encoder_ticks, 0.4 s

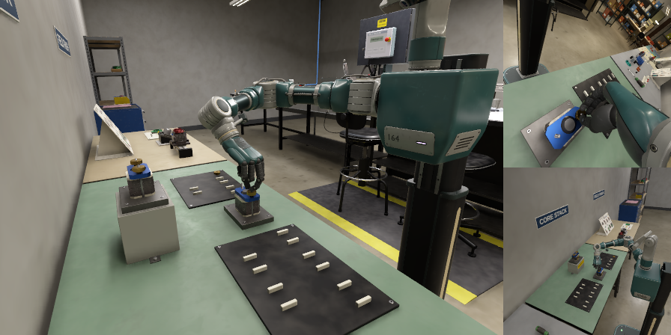R joints 94 61 -99 98 128 -79 -84, 452 -195 102, -1 0 -100, -42 91 0, 6, tips 15 36 125, 24 57 125, 6 57 125, -10 40 66, -21 39 59. Torso joints 686. Base. Camera 781 460 390, -43 -85 -31, -89 46 -3
3115,2744,926,3165,3502,1151,1096,6,15,36,125,24,57,125,6,57,125,-10,40,66,-21,39,59,686,0,0,2048

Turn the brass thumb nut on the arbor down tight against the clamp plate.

3131,2581,894,3066,3466,875,669,6,15,36,124,24,57,125,6,58,125,-10,40,66,-21,39,59,685,0,0,2048
